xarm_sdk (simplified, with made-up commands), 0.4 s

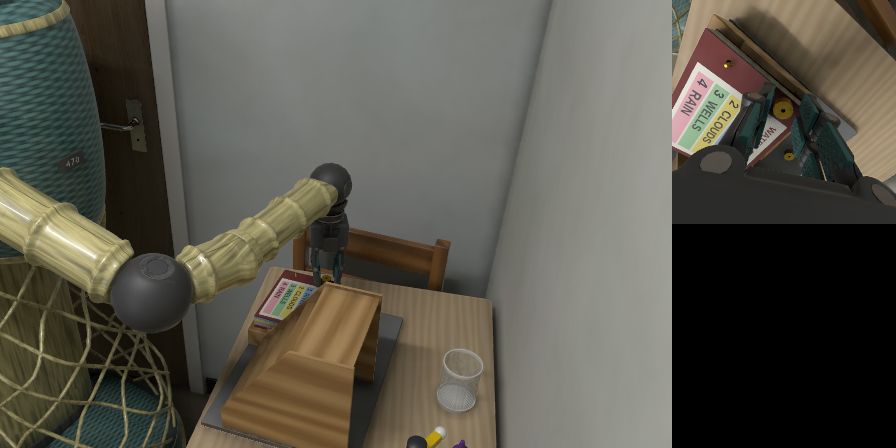R 611 284 111, 1 0 -100, 82 57 1, 31. Camera 1123 -711 974, -37 75 -55, 88 47 5
arm.set_servo_cartesian([610.7, 284.3, 110.5, 179.6, 0.2, 124.6])
arm.set_gripper_position(237)

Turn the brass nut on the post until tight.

arm.set_servo_cartesian([609.7, 283.9, 111.3, 180.0, 0.5, 173.0])
